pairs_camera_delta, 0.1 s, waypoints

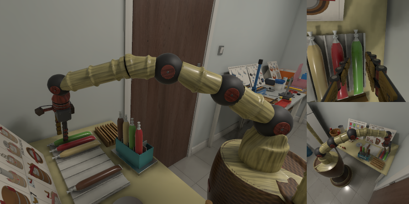R -426 152 814, -24 78 57, -60 -59 55, 37. Base. Camera 540, 7 -93 -37

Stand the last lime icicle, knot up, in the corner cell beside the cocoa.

position x=-6 y=+22 z=+16 rotation rx=+0.0 ry=-0.1 rz=+0.1 | base forward=+0 left=+0 turn_left=+0.0
